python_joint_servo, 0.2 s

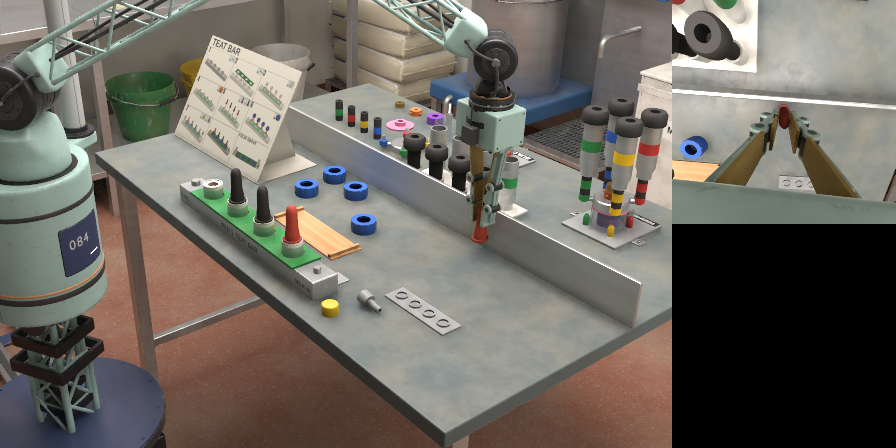R joints -16 56 66 0 58 -41, 980 275 105, 1 0 -100, 84 -54 0, 21. Torso joints 123. Base. Camera 1355 -1316 939, -36 80 -47, 91 41 0
arm.servo_j([-0.283, 0.981, 1.150, -0.003, 1.005, -0.712])
arm.gripper.move(0.021)
torso.move(0.123)
base.move(0.000, 0.000, 0.000)

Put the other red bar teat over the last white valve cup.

arm.servo_j([-0.282, 0.942, 1.116, -0.002, 1.084, -0.713])
arm.gripper.move(0.019)
